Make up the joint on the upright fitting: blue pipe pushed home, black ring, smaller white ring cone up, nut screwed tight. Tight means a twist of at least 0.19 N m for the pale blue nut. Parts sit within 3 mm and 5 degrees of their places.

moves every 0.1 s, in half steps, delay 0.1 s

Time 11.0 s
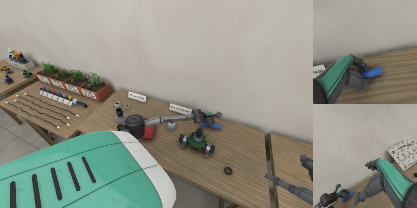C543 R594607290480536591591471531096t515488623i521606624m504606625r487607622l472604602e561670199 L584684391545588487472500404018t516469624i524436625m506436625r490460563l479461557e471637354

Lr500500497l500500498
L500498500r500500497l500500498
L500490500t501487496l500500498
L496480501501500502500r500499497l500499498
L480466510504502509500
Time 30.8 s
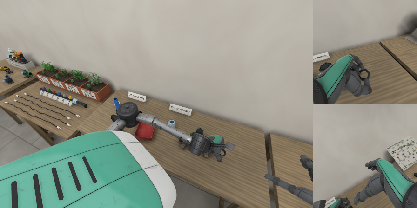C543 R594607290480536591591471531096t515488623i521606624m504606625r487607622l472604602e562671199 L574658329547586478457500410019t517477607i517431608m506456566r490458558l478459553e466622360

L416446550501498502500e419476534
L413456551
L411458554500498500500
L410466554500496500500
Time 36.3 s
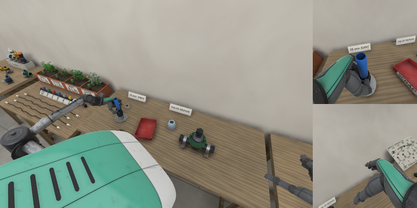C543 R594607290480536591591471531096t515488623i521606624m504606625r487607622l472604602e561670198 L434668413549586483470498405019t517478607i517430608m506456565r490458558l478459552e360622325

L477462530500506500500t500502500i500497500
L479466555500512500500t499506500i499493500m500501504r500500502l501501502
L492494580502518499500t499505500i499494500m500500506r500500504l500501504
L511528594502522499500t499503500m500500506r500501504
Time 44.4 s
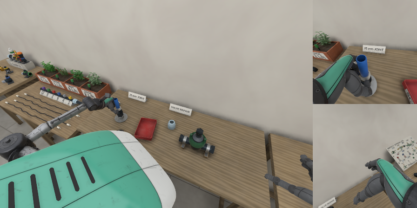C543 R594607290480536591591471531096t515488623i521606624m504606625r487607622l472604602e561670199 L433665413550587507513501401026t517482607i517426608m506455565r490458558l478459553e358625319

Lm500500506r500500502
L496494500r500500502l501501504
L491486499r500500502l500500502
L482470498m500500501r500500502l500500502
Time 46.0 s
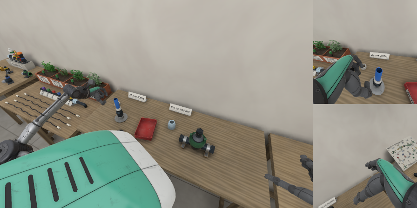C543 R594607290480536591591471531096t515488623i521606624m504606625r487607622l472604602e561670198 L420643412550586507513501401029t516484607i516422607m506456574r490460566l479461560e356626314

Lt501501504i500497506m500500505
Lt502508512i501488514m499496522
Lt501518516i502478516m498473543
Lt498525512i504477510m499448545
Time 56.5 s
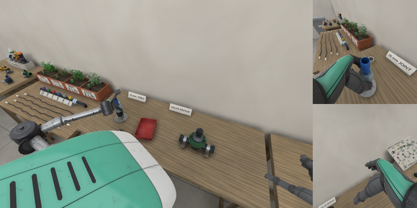C543 R594607290480536591591471531096t515488623i521606624m504606625r487607622l472604602e561670199 L432663413533584544579501439042t516483624i524427625m507425625r490457556l478458551e363622333

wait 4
L502498499
hold
hold
Lt500494500i500503500m500503500
L502496499t501500500i500501500m500501500
Lt500501500i500499500m500499500
Lt500502500i500498500m500499500
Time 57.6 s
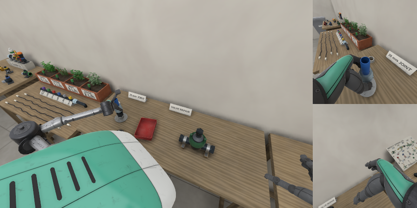C543 R594607290480536591591471531096t515488623i521606624m504606625r487607622l472604602e561670199 L432663413533584544579501439044t515484624i524426626m507424626r490457556l478458551e363622333

Lt500502500i500498500m500498500
Lt500503500i500497500m500498500
Lt500507500i500492500m500492499r500501504l501502502
Lt500505500r500501503l500501502
Lm500495500r500502507l500501504
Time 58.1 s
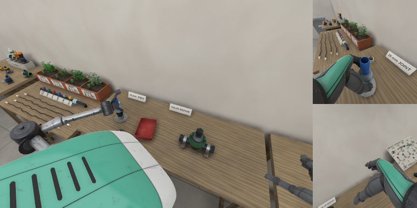C543 R594607290480536591591471531096t515488623i521606624m504606625r487607622l472604602e561670199 L433662413533583544579501439051t515487624i524421626m507420626r490457556l478458551e363622333

Lr500501504l500501503
L498492501497500503500l501502504
L501476502488502509500r500500502l501502503
L503470503481504516500r500500502l501501504
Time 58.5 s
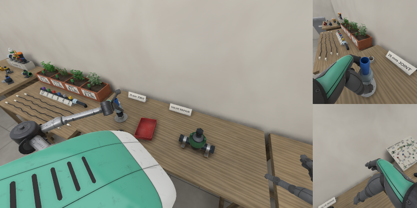C543 R594607290480536591591471531096t515488623i521606624m504606625r487607622l472604602e561670199 L432662413533584543579501439060t515491624i524416625m507415626r490459562l478460556e364622333

L503474503476504520500r500500502l501500502
L504484505473504523500r500500502
L506492504469506525500l500500501
L506496504469506525500t500495500i500504500m500505500r500501502
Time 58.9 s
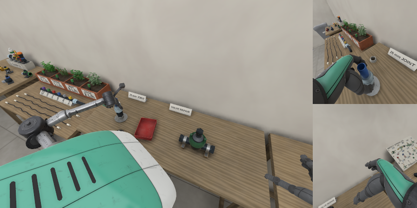C543 R594607290480536591591471531096t515488623i521606624m504606625r487607622l472604602e561670199 L433657413521594527577501436060t515491624i524416625m507415626r490459565l479461559e369622341

L506496504471506524500
L504498505475504523500t500498500i499501500m500501500
L503498503481504518500t500494500i499503500m500503499r500500499l500499499
L501498502489502511500t500499500i500501500m500502500r500499500l501500500
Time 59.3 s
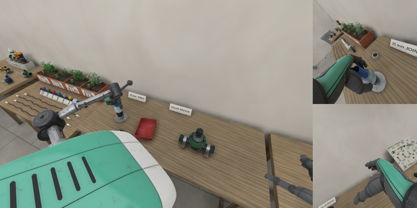C543 R594607290480536591591471531096t515488623i521606624m504606625r487607622l472604602e561670199 L433657413505600505574500433052t515487624i524420625m507419626r490460566l479461560e377622350

Lt500495500i500504500m500504500r500499499l500500499
L500500500t499501500i501500500m499500500r500500501l500500501
Lm500499500
Li500499500m500499500
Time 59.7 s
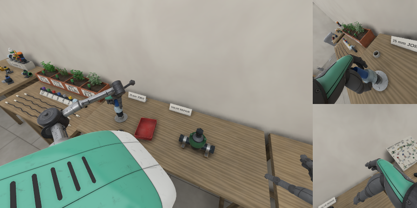C543 R594607290480536591591471531096t515488623i521606624m504606625r487607622l472604602e561670199 L433657413500600500574500432047t515484624i524422626m506421625r490460566l478461559e380622353

Lt500501500
hold
Lr500500499
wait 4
L497500499
hold
hold
hold
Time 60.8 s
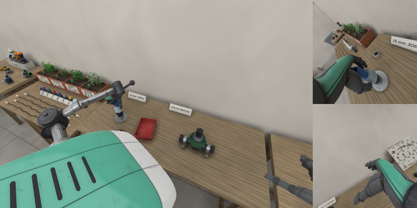C543 R594607290480536591591471531096t515488623i521606624m504606625r487607622l472604602e561670199 L433657413500600500574500432049t515485624i524421626m506421625r490460566l478461560e379622352

L497502499t500495500i500505500m500505500
L495504498500502500500
Lt500495500i500505500m500505500
Lt500496500i500506500m500505500
Lt500501500i500506500m500505500
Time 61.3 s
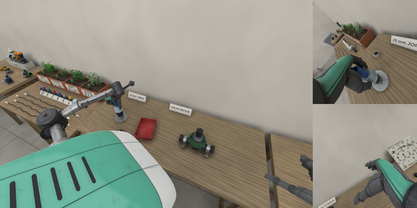C543 R594607290480536591591471531096t515488623i521606624m504606625r487607622l472604602e561670199 L432657413500600500573500431040t515481624i524426626m506426625r490460566l478461560e379622352

Li500506500m500505500
Lt500496499i500502499m500502499
Lt501486498i499505499m500504499r500500498l501500498
Lt502479496i499508498m500507498r500500497
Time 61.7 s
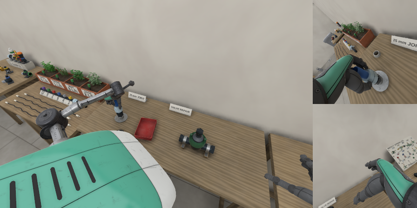C543 R594607290480536591591471531096t515488623i521606624m504606625r487607622l472604602e561670199 L432657413500600500573500432038t515482624i524429626m506429625r490460566l478461560e378622352

L502498499500508500500t502478495i499509498m500508497l501500497
L500500500500546500500t502479495i499512497m499510496r500500497l501500497
L500500500500588500500m499511496r500500497
L500500500500608500500l501500498e435500427
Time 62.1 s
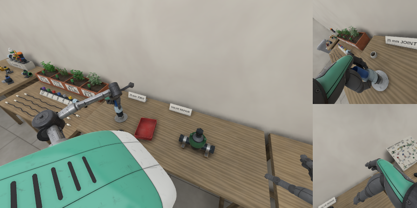C543 R594607290480536591591471531096t515488623i521606624m504606625r487607622l472604602e561670199 L432657413500600500555500417035t515479624i524429625m506429625r490460562l479461556e376622349

L500500500500612500500m500510497r500500497l500500498
L500502500500612500500e456510436
L501502497500612500500t501479495r500499497l500500498
L501502497502610499500
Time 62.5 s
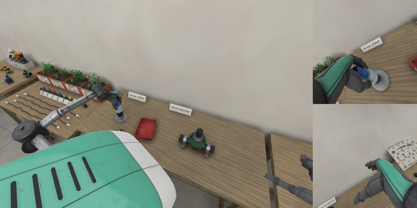C543 R594607290480536591591471531096t515488623i521606624m504606625r487607622l472604602e562671199 L432657413499600499476499403035t516479624i524429625m506429625r490460559l479461554e365622335

L499502498499608498500r500499498l500499498
L499502498499606498500
L500502500499608498500
L499502498500610500500t501480495r499499499l500499499
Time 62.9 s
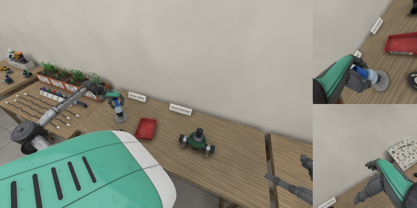C543 R594607290480536591591471531096t515488623i521606624m504606625r487607622l472604602e562671199 L432657413499600500419500441035t515479624i524429625m506429625r490459557l479460552e364623334

L499502498500612500500
L499502498500612500500
L500502500501612502500r500498499l500499499
L500502500501612502500e582486573
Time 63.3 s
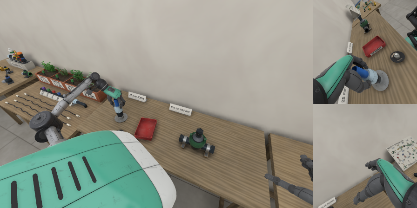C543 R594607290480536591591471531096t515488623i521606624m504606625r487607622l472604602e562671199 L432658413500600500404500528035t515478624i524429625m506429625r490458556l478459551e374622347

L499502498501610502500t502483496i498510498m500509497
L497500499501576502500t501493499i499504499m500504499r500501500
L498500501499532503500t501500500i500499500m500499500l500501501
Lt499501500i501499500m500498500
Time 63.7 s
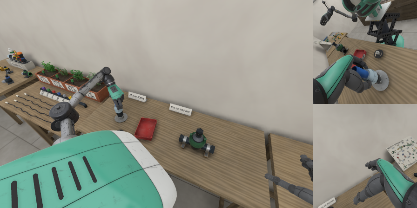C543 R594607290480536591591471531096t515488623i521606624m504606625r487607622l472604602e561670199 L433658413500600500441500580036t515480624i524428625m506429625r490458556l478458551e390619360

L497500499t499501500i501498500m500498500
L499500498500500500500t499502500i500498500m500498500
L500500500t500504500i500495500m500495500r500500501
Lt500507500i500494500m500493500r500501504l501501504
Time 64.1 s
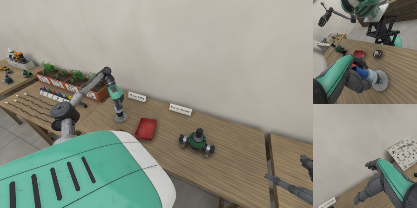C543 R594607290480536591591471531096t515488623i521606624m504606625r487607622l472604602e561670199 L432658413500600500441500581040t514481624i524426625m506426625r490458556l478459551e391619360

Lt501505500i500495500r500501503l501501503
Lt501502500m500497500r500501506l501502504
L500500500500484500500l501502503
L500500500500446500500
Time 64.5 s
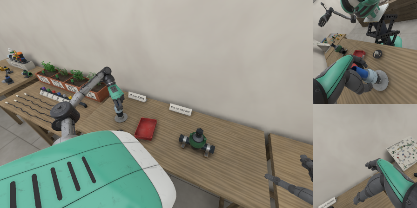C543 R594607290480536591591471531096t515488623i521606624m504606625r487607622l472604602e561670199 L432658413500600500441500580051t515487624i524420625m506420625r490460561l478461555e391619360

L497500499500414500500r500500502l501500502
L497498499501402497500r500500502
L499498498501400497500r500500502l500500501
L501498497499400498500r500500502l500500501
